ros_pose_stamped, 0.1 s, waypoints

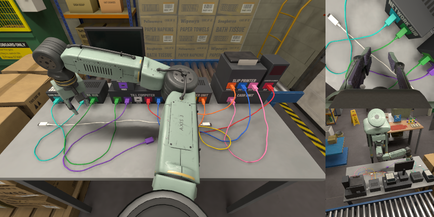R 659 349 92, 18 19 -97, 72 -70 0, 42. Base. Head 0 45. Camera 237 0 496, 71 0 -71, 0 -100 0
pose: {position: {x: 0.6586, y: 0.3486, z: 0.0919}, orientation: {x: -0.914, y: -0.385, z: -0.120, w: 0.051}}
gripper: {position: 0.0422}
base: {forward: 0.0000, left: 0.0000, turn_left: 0.000}
head: {pan: 0.000, tilt: 0.785}

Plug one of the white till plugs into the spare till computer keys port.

pose: {position: {x: 0.6431, y: 0.4224, z: 0.0903}, orientation: {x: -0.836, y: -0.533, z: -0.114, w: 0.070}}
base: {forward: 0.0003, left: -0.0001, turn_left: 0.000}
head: {pan: 0.004, tilt: 0.780}
